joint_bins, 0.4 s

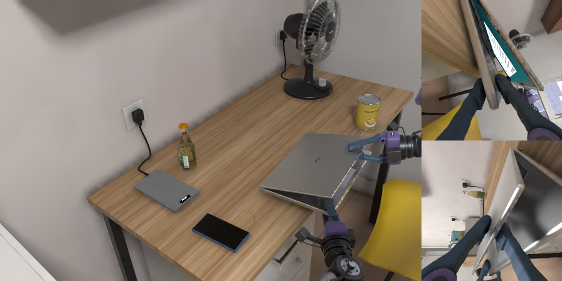R joints 86 103 -112 95 15 38 -25, 456 -543 65, 86 48 -19, -20 -4 -98, 5. L joints 58 -21 -105 69 -40 -48 15, 419 -345 13, 64 -77 2, -4 -1 100, 13. Torso joints 12. Camera 80 354 743, 61 -56 -56, -71 -69 -8

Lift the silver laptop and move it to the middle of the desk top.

126 127 130 128 124 127 132 0 126 128 128 126 127 129 130 0 128
